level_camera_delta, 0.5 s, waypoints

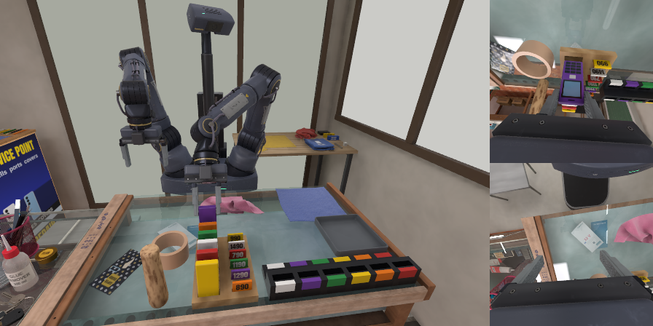R -320 304 690, 0 100 0, 100 0 8, 110. L -93 355 497, 8 82 -56, 99 0 13, 45. Base. Camera 1405, 1 40 92, 100 -2 0

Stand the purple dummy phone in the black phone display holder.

R501500500500500500500 L525480500499500500495
